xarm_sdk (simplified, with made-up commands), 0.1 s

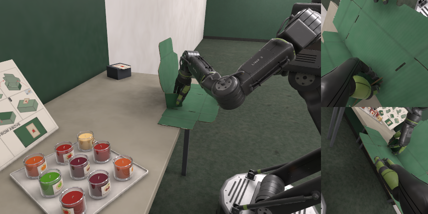R 281 -10 789, 6 9 -99, 57 81 11, 28, tips 55 104 74, 27 143 96, 4 149 106, -18 144 98, -40 123 85. L 471 231 814, 17 48 -86, -27 86 43, 21, tips 16 -41 123, 21 -57 127, 2 -98 124, -13 -107 121, -28 -105 102. Base. Camera 3 1137 1257, 48 -77 -42, -84 -54 2
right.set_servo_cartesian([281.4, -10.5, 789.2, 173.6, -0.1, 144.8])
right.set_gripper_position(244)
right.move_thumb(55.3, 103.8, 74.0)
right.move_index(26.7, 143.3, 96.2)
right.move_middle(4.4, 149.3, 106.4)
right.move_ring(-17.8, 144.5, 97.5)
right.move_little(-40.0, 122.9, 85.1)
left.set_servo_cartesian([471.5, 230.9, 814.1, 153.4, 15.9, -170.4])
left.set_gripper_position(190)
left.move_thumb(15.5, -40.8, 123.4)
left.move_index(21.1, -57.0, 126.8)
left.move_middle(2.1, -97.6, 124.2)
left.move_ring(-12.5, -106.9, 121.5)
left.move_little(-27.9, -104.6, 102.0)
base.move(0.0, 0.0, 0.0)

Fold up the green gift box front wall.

right.set_servo_cartesian([234.8, -16.6, 773.9, 176.5, -0.4, 147.3])
right.set_gripper_position(256)
right.move_thumb(55.3, 103.7, 74.1)
right.move_index(26.4, 143.7, 96.1)
right.move_middle(4.8, 152.9, 102.1)
right.move_ring(-17.7, 144.9, 97.1)
right.move_little(-39.9, 122.1, 85.9)
left.set_servo_cartesian([468.7, 238.8, 798.4, 150.3, 14.0, -170.8])
left.set_gripper_position(58)
left.move_thumb(15.0, -58.0, 116.8)
left.move_index(20.4, -44.8, 122.6)
left.move_middle(4.2, -106.3, 125.5)
left.move_ring(-12.3, -106.5, 121.2)
left.move_little(-27.9, -104.7, 102.5)
base.move(0.0, 0.1, 0.0)
